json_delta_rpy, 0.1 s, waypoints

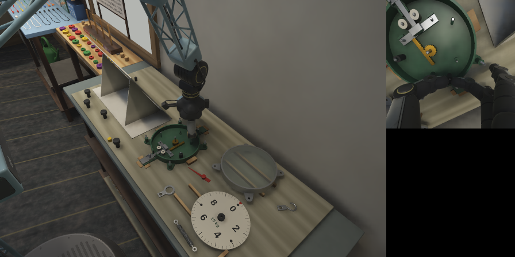R 707 -28 46, 3 4 -100, 58 82 5, 5, tips 0 -17 158, 30 96 176, 0 12 160, -30 95 176. Camera 268 -573 722, 46 56 -69, 78 -63 1

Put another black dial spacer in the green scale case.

{"arm": {"position": {"x": 0.1, "y": -0.2, "z": -3.3}, "rotation": {"roll": 0.3, "pitch": 0.1, "yaw": 0.4}, "grip": 0.00, "thumb": {"thumb_x": 0.0, "thumb_y": 4.7, "thumb_z": -2.3}, "index": {"index_x": 0.0, "index_y": -0.1, "index_z": 0.1}, "middle": {"middle_x": 0.0, "middle_y": -7.1, "middle_z": -3.4}, "ring": {"ring_x": 0.0, "ring_y": -0.1, "ring_z": 0.1}}}
